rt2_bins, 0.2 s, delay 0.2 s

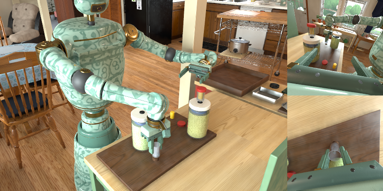R 639 -121 71, -1 0 -100, -15 -99 0, 33. L 517 273 215, 9 -97 -21, -100 -9 0, 110. Base. Camera 1130 -659 701, -63 61 -47, 70 71 -2

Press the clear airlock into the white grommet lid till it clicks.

0 129 128 149 127 128 131 255 128 128 128 128 128 128 0 128 128 128
